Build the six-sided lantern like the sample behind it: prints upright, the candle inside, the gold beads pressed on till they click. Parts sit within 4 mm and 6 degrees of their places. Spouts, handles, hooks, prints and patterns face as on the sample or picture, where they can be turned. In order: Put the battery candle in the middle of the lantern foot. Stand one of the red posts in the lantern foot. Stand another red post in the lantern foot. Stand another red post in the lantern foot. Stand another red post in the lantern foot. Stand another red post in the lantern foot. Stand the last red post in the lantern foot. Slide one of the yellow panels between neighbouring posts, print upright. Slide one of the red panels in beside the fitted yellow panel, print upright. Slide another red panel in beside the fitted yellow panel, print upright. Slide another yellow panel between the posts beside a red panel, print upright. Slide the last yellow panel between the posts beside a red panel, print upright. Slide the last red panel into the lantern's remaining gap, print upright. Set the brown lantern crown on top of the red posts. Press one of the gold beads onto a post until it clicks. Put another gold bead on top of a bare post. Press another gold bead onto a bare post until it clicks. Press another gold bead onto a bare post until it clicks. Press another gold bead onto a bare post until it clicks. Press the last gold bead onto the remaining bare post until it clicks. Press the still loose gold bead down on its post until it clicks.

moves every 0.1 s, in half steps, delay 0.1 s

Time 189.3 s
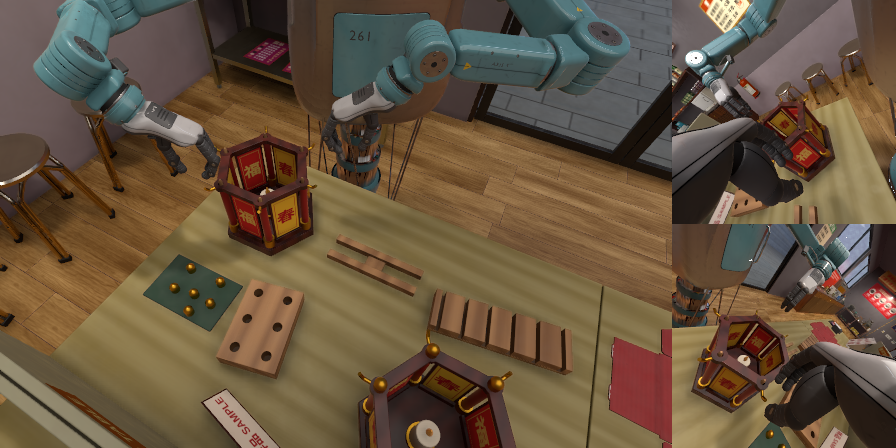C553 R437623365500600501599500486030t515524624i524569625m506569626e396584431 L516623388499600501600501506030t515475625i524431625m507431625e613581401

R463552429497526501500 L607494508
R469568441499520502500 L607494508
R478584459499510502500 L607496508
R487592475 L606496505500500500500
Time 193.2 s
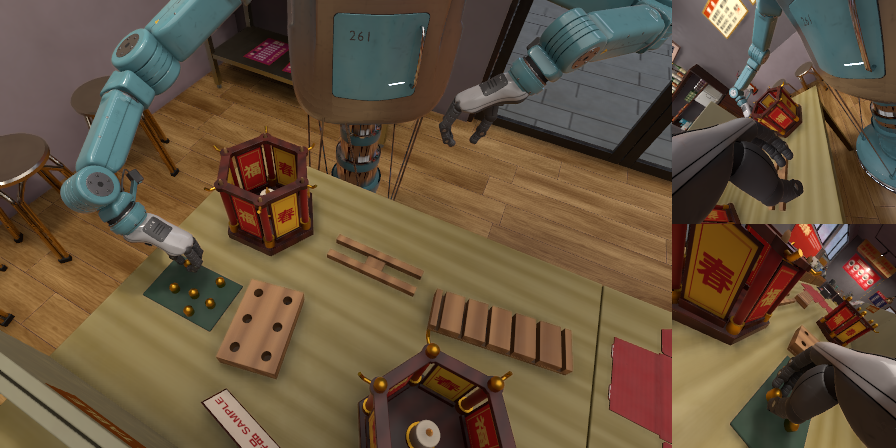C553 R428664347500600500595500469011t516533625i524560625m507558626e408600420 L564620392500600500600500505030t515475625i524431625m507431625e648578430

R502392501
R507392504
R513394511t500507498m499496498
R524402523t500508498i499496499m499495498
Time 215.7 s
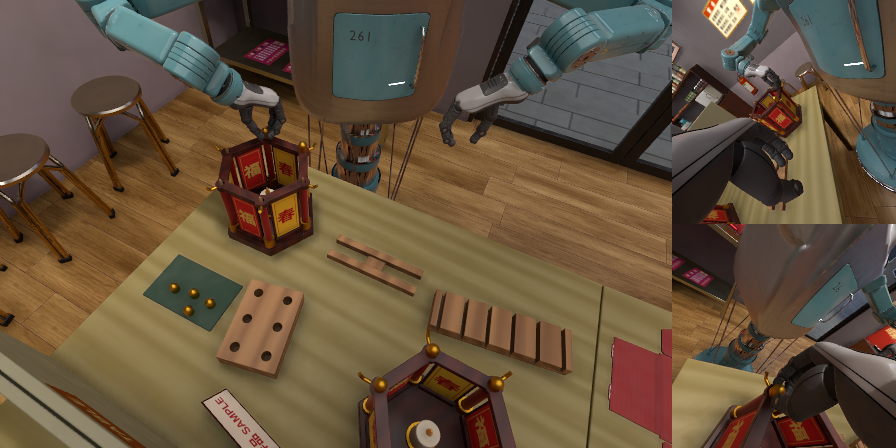C553 R465632407500600500585499552006t514537624i524562625m506555624e394585438 L565620392500600500600500505030t515475625i524431625m507431625e648578430

R500498500t500498500i500502500m500502500
R500494500t500498500i500502500m500502500
R501480498t500494500i500505500m500507500
R499466496t501491500i500507500m500511501
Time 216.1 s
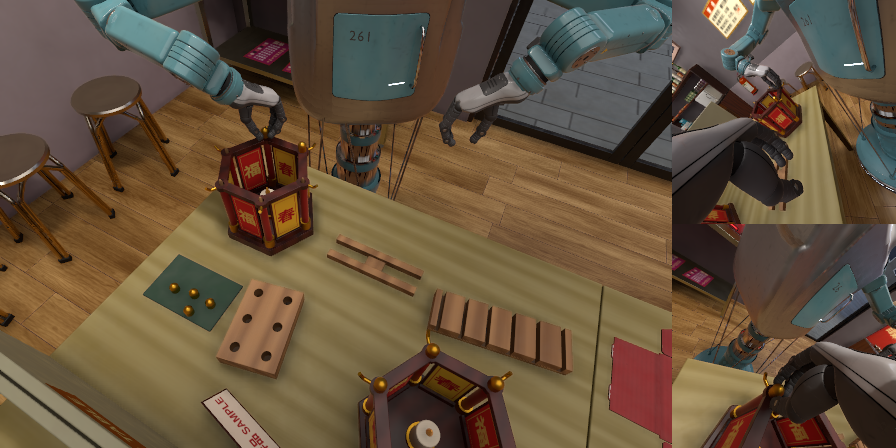C553 R465631407500600500585500552012t514535624i524565625m506558624e394584438 L565620392500600500600500505030t515475625i524431625m507431625e648578430

R495460484i500505500m500509501
R490462472500504500500i500501500
R490476467500518500500t501497501i500498500
R491490470500530500500
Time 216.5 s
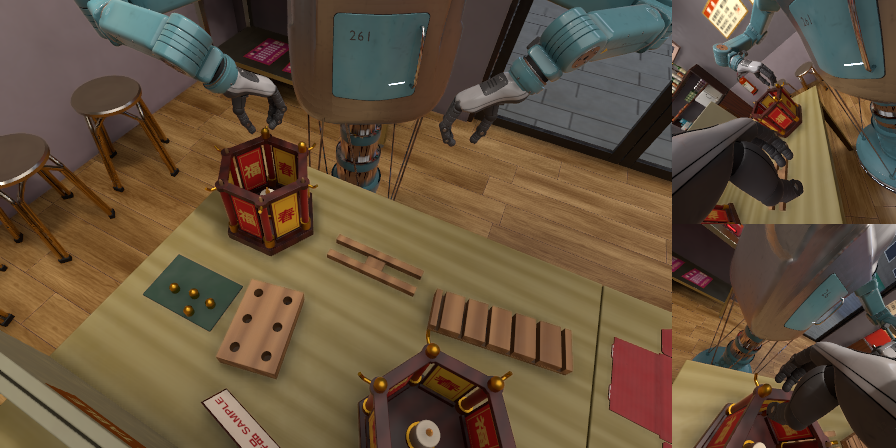C553 R464623402500600500587500550027t514527624i524570625m506568625e394583436 L565620392500600500600500505030t515475625i524431625m507431625e648578430

R488500460500534500500
R485504449500536500500
R483504442500536500500
R482504439500536500500
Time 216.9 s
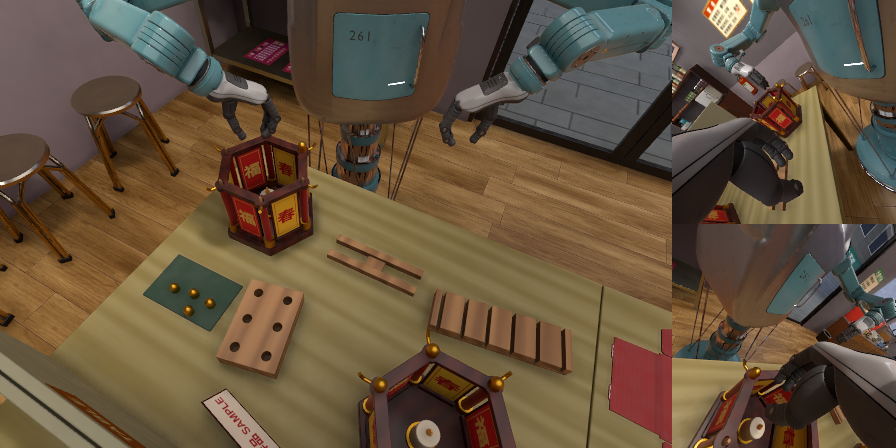C553 R461623393500600500597500526028t515525625i524569625m506568625e393582437 L565620392500600500600500505030t515475625i524431625m507431625e648578430

R482504439500536500500
R484504440499536502500
R483504442499536502500
R483504442498536499500e503498492
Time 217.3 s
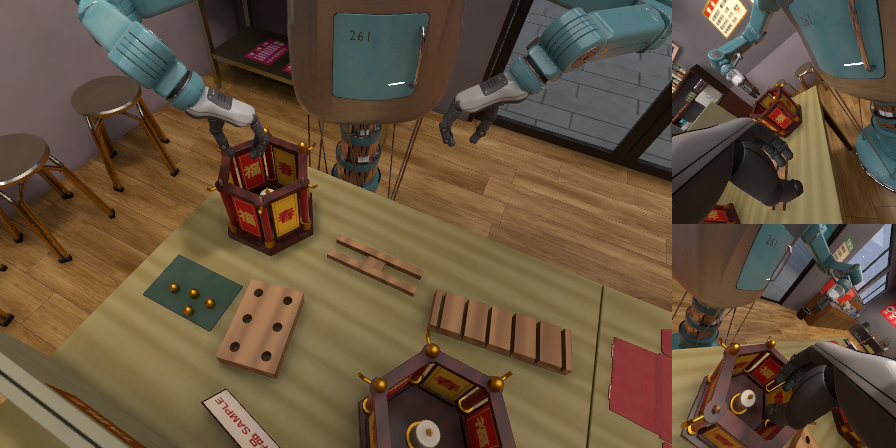C553 R457624380500600500600500500028t515525625i524569625m506568625e394584435 L565620392500600500600500505030t515475625i524431625m507431625e648578430

R482504441498536499500
R482502441499538502500
R484504440499536502500
R484504440498536499500
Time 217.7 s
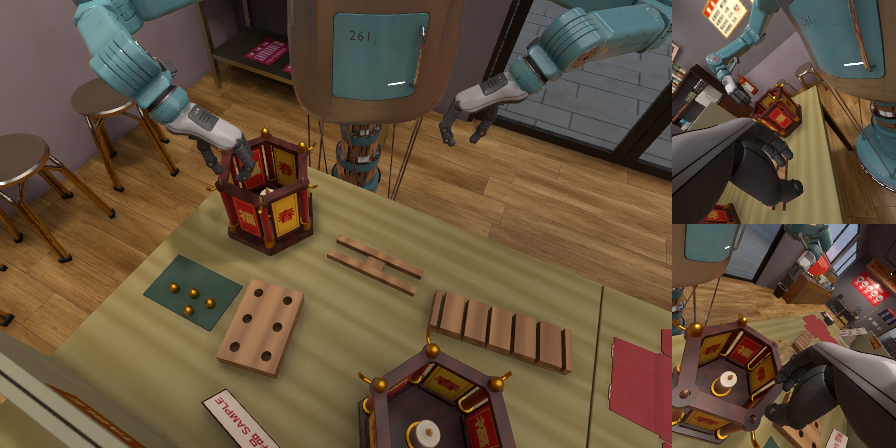C553 R453624367500600500596500473028t515525625i524569625m506568625e396585432 L565620392500600500600500505030t515475625i524431625m507431625e648578430

R483504442498536499500
R483504444500536500500
R484504446500536500500
R485506451499536502500
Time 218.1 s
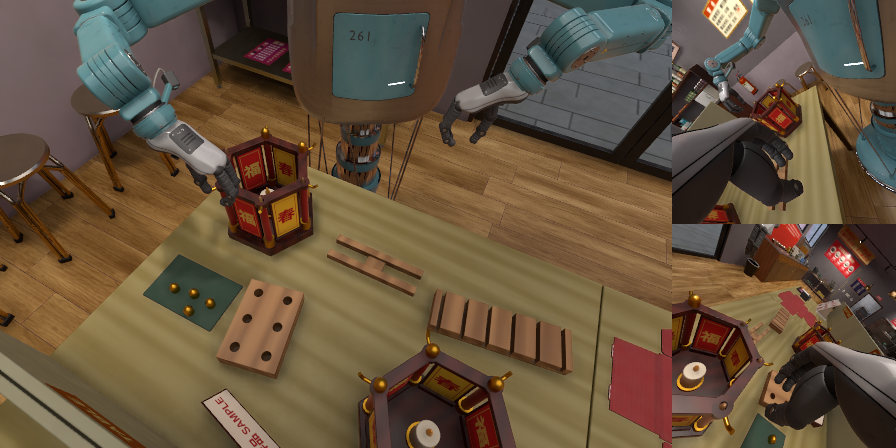C553 R450625355500600501585500448028t515525625i524569625m506568625e398587428 L565620392500600500600500505030t515475625i524431625m507431625e648578430

R487508456497536501500
R490512461497536501500
R490512465500534500500
R491512470500534500500
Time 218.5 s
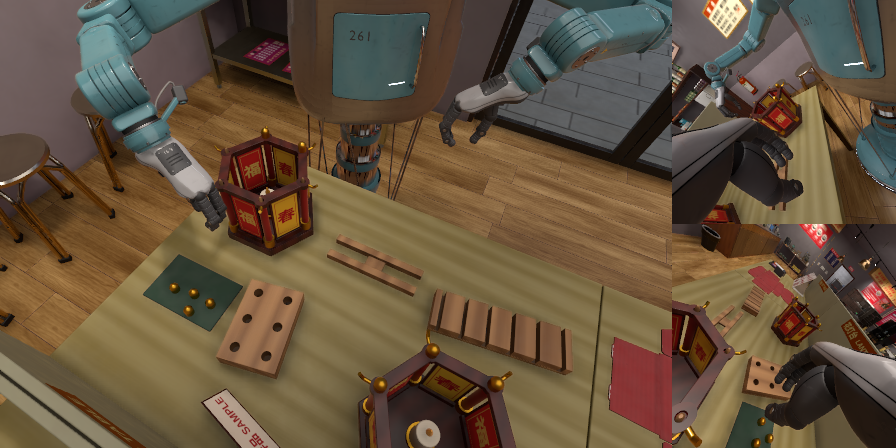C553 R447627346500600500569500427028t515525625i524569625m506568625e400589425 L565620392500600500600500505030t515475625i524431625m507431625e648578430

R492514472499536502500
R492516472499534502500
R490526465500524500500
R489540458498512499500
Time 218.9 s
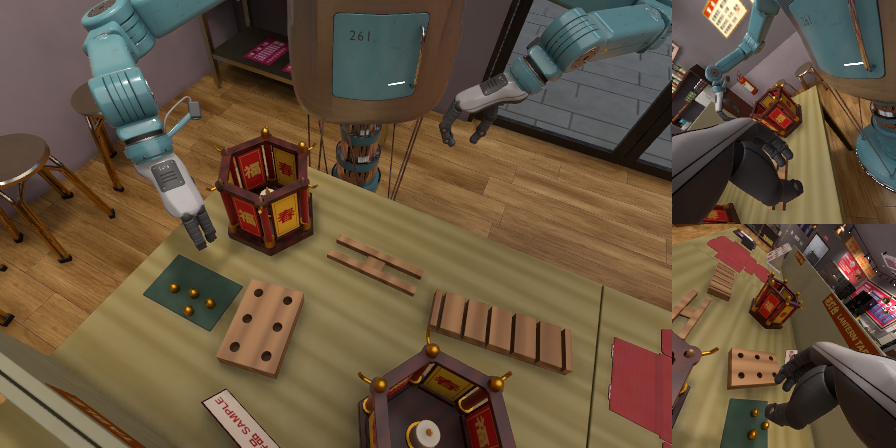C553 R446631339499600500549501413028t515525625i524569625m506568625e403591423 L565620392500600500600500505030t515475625i524431625m507431625e648578430

R485562455498506499500
R487582458
R491592470
R496592482
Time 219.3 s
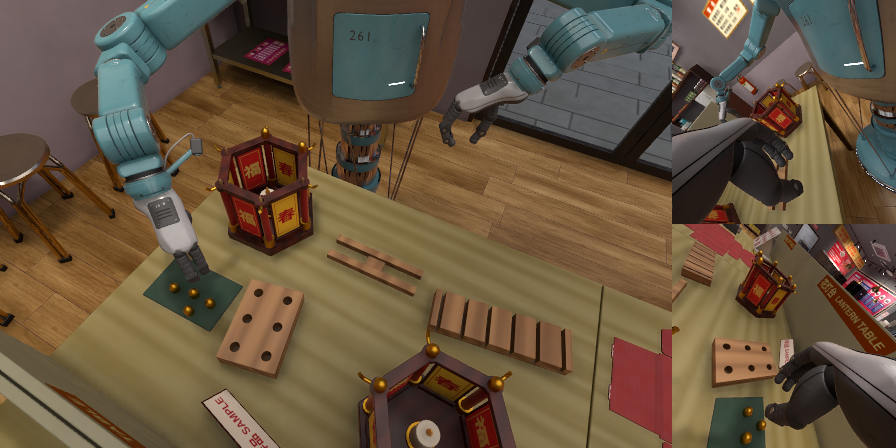C553 R443645330500600500545500411028t515525625i524569625m506568625e409598418 L565620392500600500600500505030t515475625i524431625m507431625e648578430

R496574492
R499550497499500502500e509512497
R500524500
hold
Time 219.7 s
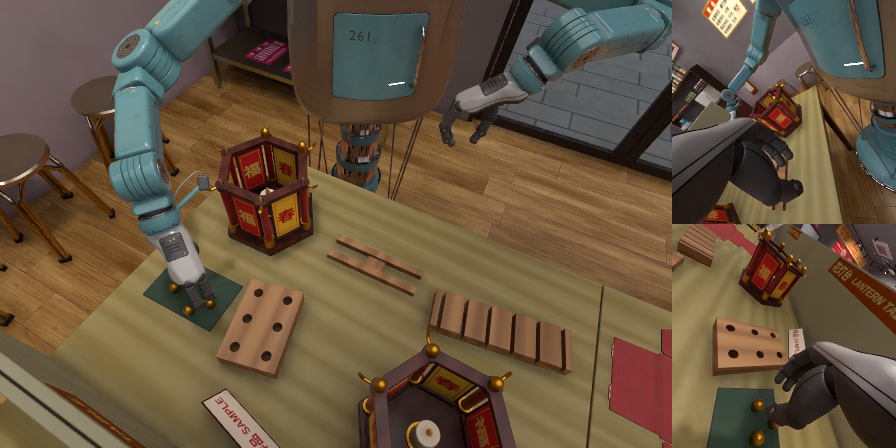C553 R443659328500600500545500411028t515525625i524569625m506568625e412602417 L565620392500600500600500505030t515475625i524431625m507431625e648578430

hold
R498500499
hold
hold
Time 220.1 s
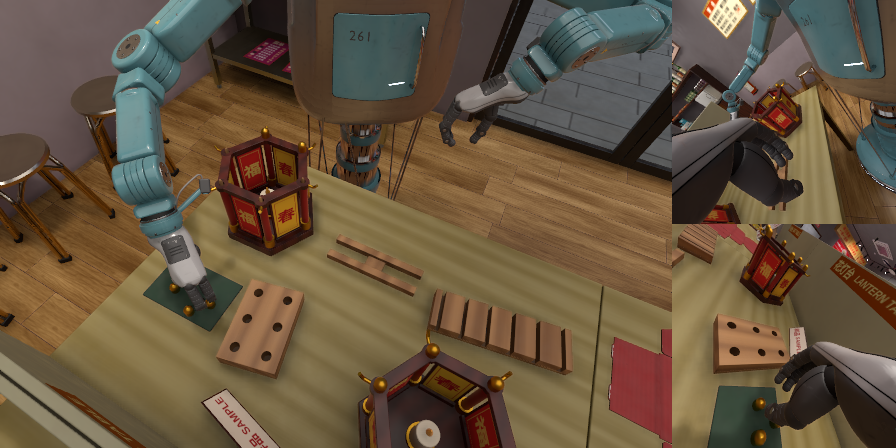C553 R442659328499600500545500411028t515525625i524569625m506568625e412602417 L565620392500600500600500505030t515475625i524431625m507431625e648578430

hold
R500512500
R499526497501498498500
R499542497
R499550497
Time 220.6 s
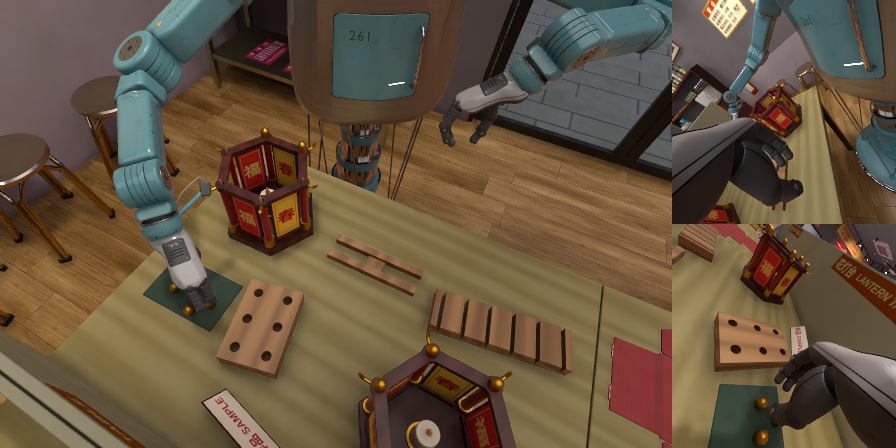C553 R442663328500600500546500411028t515525625i524569625m506568625e414604417 L565620392500600500600500505030t515475625i524431625m507431625e648578430

R500544500
R501532503
R500516500
R500506500
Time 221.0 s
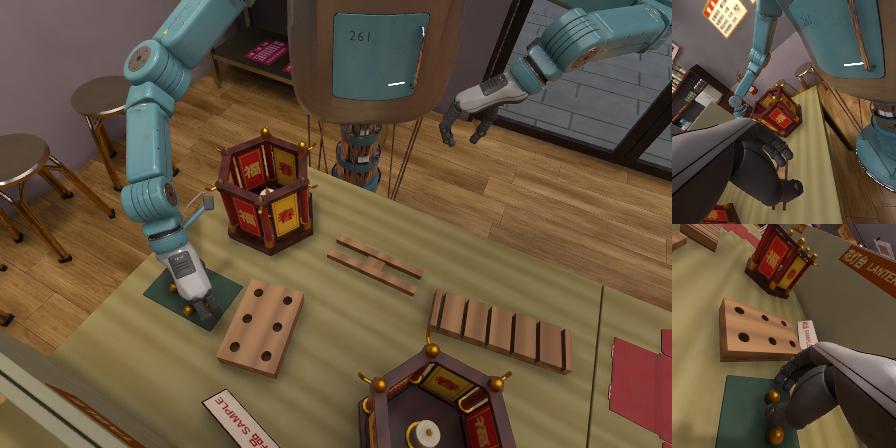C553 R442671328500600500546500411028t515525625i524569625m506568625e416606416 L565620392500600500600500505030t515475625i524431625m507431625e648578430

hold
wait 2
Rt500506500i500495500m500496501
hold
Rt500506500i500495500m500495500
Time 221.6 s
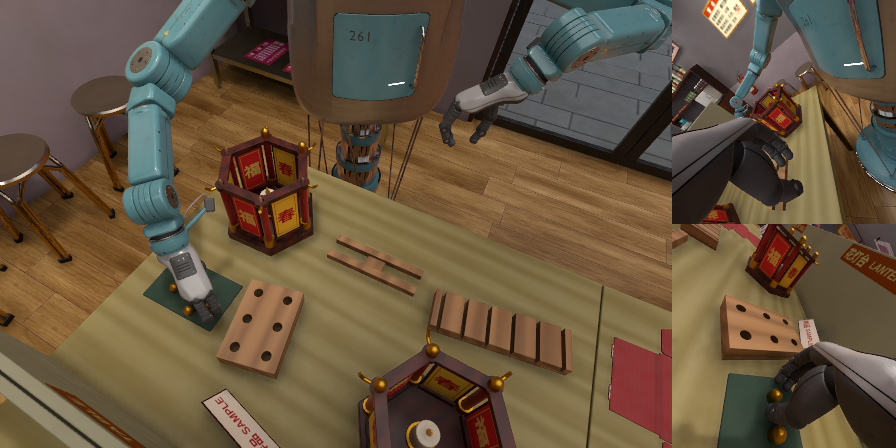C553 R442671328500600500546500411024t515528625i524566625m506566626e416606416 L565620392500600500600500505030t515475625i524431625m507431625e648578430

Rt500506500i500495500m500494500
Rt500505500i500495500m500494500
Rt500505500i500495500m500495500
Rt500502499i499499499m500499499
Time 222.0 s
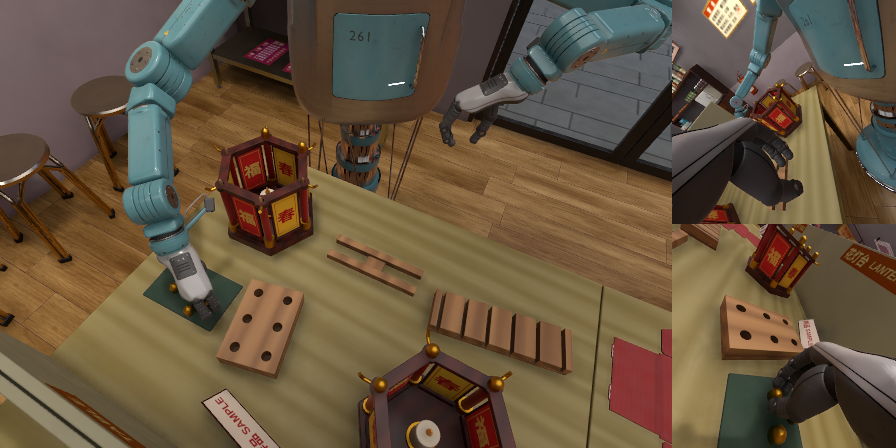C553 R442671328500600500546500411012t515533625i524561626m506560626e416606416 L565620392500600500600500505030t515475625i524431625m507431625e648578430

Rt500506498i499498499m500498498
R500502500t501508497i499497499m500497498
hold
R500492500
